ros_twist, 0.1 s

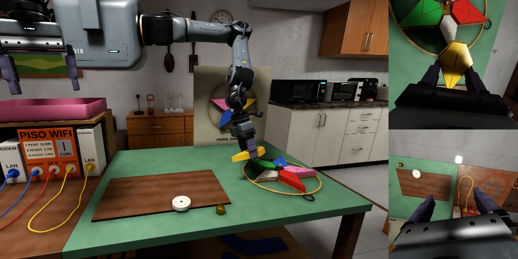R 458 36 377, 2 6 -100, 42 -91 -5, 94. L 246 576 121, 17 26 -95, 97 11 21, 59. Base. Camera 885 326 396, -96 6 -27, 6 100 0

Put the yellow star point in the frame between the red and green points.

right_twist: {linear: {x: 0.000, y: 0.000, z: 0.000}, angular: {x: 0.00, y: 0.00, z: 0.00}}
right_gripper: {position: 0.094}
left_twist: {linear: {x: -0.029, y: 0.197, z: -0.105}, angular: {x: -0.72, y: 0.34, z: 0.70}}
left_gripper: {position: 0.055}
cmd_vel: {linear: {x: 0.000, y: 0.000}, angular: {z: 0.00}}
